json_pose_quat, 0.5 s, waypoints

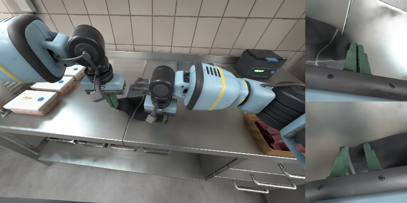R 482 -11 14, 9 0 -100, 12 99 1, 32. L 476 161 109, 9 0 -100, -4 100 0, 2. Base. Head 3 46. Camera 203 4 409, 70 4 -72, 5 -100 0
{"right": {"position": [0.482, -0.011, 0.014], "rotation": [0.046, 0.061, 0.997, 0.002], "gripper": 0.032}, "left": {"position": [0.476, 0.161, 0.109], "rotation": [0.044, -0.019, 0.999, -0.002], "gripper": 0.002}, "base": [0.000, 0.000, 0.000], "head": [0.050, 0.798]}

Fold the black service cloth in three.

{"right": {"position": [0.483, -0.008, 0.011], "rotation": [0.042, 0.065, 0.997, 0.003], "gripper": 0.019}, "left": {"position": [0.477, 0.161, 0.109], "gripper": 0.000}}
